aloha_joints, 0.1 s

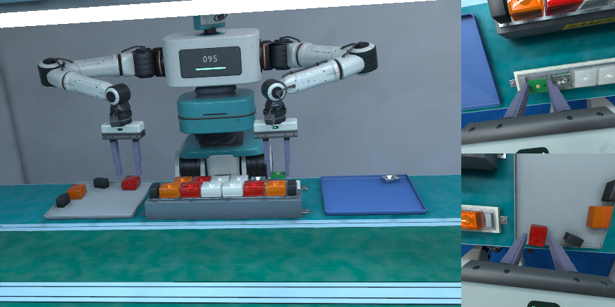R joints 94 75 -108 138 -100 80 -109, 298 -280 59, 0 0 -100, -13 -99 0, 56. L joints 93 53 -104 125 84 -80 70, 359 203 58, 0 1 -100, -5 -100 -1, 45. Torso joints 296. Base. Camera 1877 176 659, -94 -7 -33, -5 100 -7
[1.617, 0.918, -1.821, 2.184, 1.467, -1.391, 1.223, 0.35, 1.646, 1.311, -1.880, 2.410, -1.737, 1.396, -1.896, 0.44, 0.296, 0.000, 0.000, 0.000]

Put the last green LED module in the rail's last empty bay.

[1.613, 0.915, -1.821, 2.184, 1.464, -1.386, 1.228, 0.27, 1.646, 1.311, -1.880, 2.410, -1.737, 1.396, -1.896, 0.44, 0.296, 0.000, 0.000, 0.000]
